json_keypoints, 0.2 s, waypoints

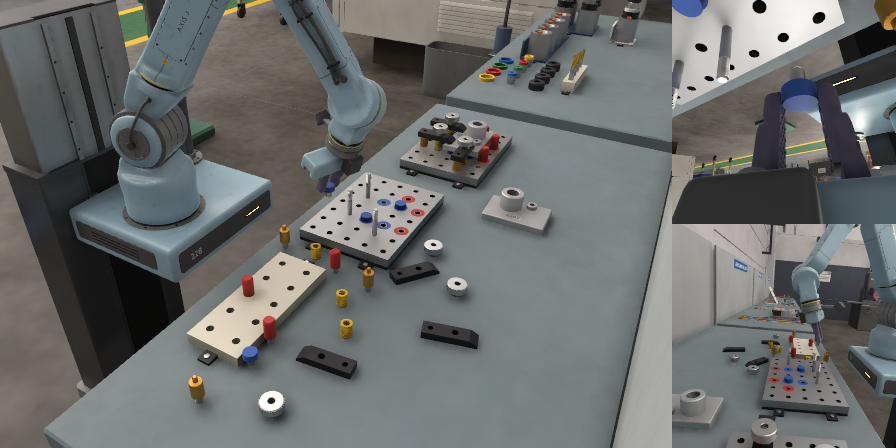R 380 149 126, -32 11 -94, -34 -94 0, 22. Base. Camera 871 -672 667, -42 72 -56, 86 51 0
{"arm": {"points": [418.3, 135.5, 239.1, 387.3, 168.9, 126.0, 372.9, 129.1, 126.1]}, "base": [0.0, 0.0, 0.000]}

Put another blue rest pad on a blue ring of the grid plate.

{"arm": {"points": [446.8, 222.1, 259.3, 413.2, 245.9, 146.2, 406.3, 226.7, 146.0]}, "base": [0.0, -0.6, 0.000]}
